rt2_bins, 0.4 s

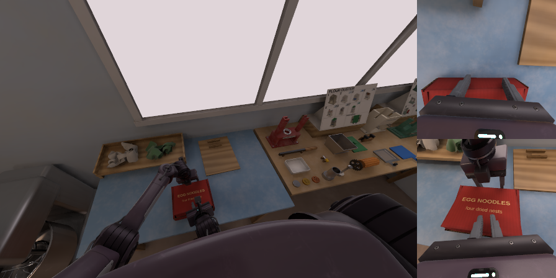R 335 -14 118, 67 10 -73, 15 -99 0, 16. L 486 -15 52, 7 -17 -98, -6 -98 17, 72. Base. Head -16 50. Camera 128 -21 863, 62 -18 -77, -27 -96 0

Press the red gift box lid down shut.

0 125 128 103 128 128 128 218 128 128 128 128 128 128 88 128 128 128 128 128
